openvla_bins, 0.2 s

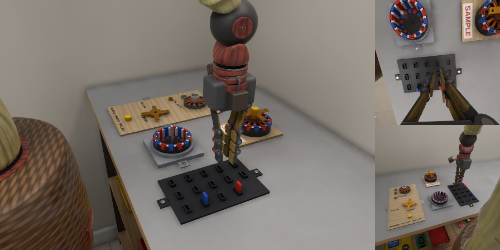R 82 60 679, 1 86 52, 93 -19 30, 14. Camera 471, -1 -86 -51

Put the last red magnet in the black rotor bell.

141 143 106 128 122 126 27
